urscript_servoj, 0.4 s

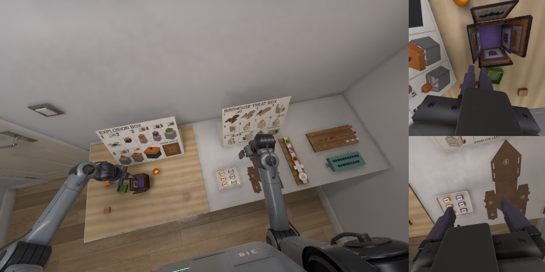R joints -12 -1 7 111 2 -99 -10, 358 -293 202, 0 0 -100, 0 -100 0, 94. L joints 19 50 -43 77 -63 -32 -18, 392 403 113, 1 0 -100, -95 32 -1, 12. Torso joints 762. Base. Camera 215 -11 990, 35 -7 -93, -20 -98 0
servoj([-0.2078, -0.0223, 0.1304, 1.9301, 0.0409, -1.7216, -0.1726]) # right
rq_move(0) # right
servoj([0.3352, 0.8730, -0.7480, 1.3485, -1.0958, -0.5625, -0.3102]) # left
rq_move(222) # left
set_torso([0.762])
set_base([0.000, 0.000, 0.0000])

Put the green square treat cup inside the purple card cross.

servoj([-0.2075, -0.0207, 0.1302, 1.9303, 0.0408, -1.7217, -0.1720]) # right
servoj([0.2247, 0.9880, -0.7333, 1.3165, -0.9859, -0.4351, -0.4097]) # left
set_base([0.000, 0.000, 0.0005])
